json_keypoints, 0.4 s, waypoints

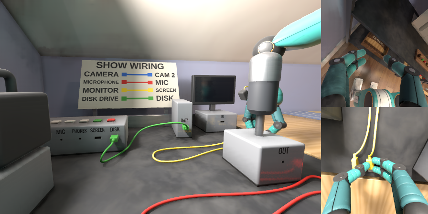R 460 -447 805, 2 0 -100, 100 -1 2, 3, tips 0 -19 144, 12 2 145, -12 2 144. L 237 236 547, 68 -18 -71, 23 -87 44, 40, tips 0 29 145, 12 -28 146, -12 -28 146. Base. Camera 178 -32 936, 93 -35 -12, -35 -94 0
{"right": {"points": [457.8, -446.0, 925.2, 448.3, -446.4, 805.0, 471.6, -446.7, 805.5], "thumb": [0.0, -18.6, 143.6], "index": [11.5, 1.8, 144.5], "middle": [-11.5, 1.9, 143.8]}, "left": {"points": [156.0, 257.8, 633.2, 244.1, 210.3, 560.5, 230.2, 262.5, 534.3], "thumb": [0.0, 29.3, 145.3], "index": [11.5, -27.7, 146.3], "middle": [-11.5, -28.0, 146.5]}, "base": [0.0, 0.0, 0.000]}

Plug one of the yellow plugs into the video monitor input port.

{"right": {"points": [460.4, -446.1, 925.6, 452.6, -446.5, 805.4, 472.6, -446.8, 805.8], "thumb": [0.0, 6.5, 130.5], "index": [11.5, -14.2, 134.6], "middle": [-11.5, -12.0, 134.8]}, "left": {"points": [156.0, 257.8, 633.0, 244.1, 210.3, 560.2, 230.2, 262.4, 534.2], "thumb": [0.0, 29.2, 144.8], "index": [11.5, -27.5, 146.4], "middle": [-11.5, -27.9, 146.9]}, "base": [-0.1, 0.0, 0.000]}
